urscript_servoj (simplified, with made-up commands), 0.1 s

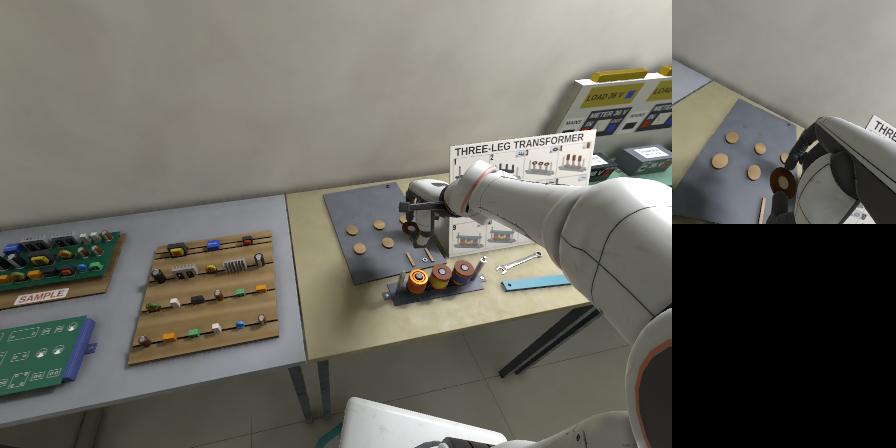R joints -4 -5 129 25 23 -41, 563 100 143, 3 8 -100, 97 25 5, 22, tips 24 37 154, 24 97 156, 9 64 89, -14 61 80, -31 59 73. Torso joints 445. Base. Camera 19 174 711, 67 15 -73, 22 -98 0
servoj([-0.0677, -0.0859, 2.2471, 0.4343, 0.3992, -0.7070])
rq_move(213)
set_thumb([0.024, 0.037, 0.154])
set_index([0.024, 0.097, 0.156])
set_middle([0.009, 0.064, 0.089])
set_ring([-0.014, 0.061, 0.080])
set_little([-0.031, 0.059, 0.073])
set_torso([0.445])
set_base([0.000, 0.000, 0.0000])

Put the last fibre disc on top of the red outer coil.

servoj([0.0065, -0.1312, 2.3225, 0.6108, 0.4994, -1.1143])
rq_move(242)
set_thumb([0.024, 0.041, 0.153])
set_index([0.024, 0.092, 0.154])
set_ring([-0.015, 0.060, 0.080])
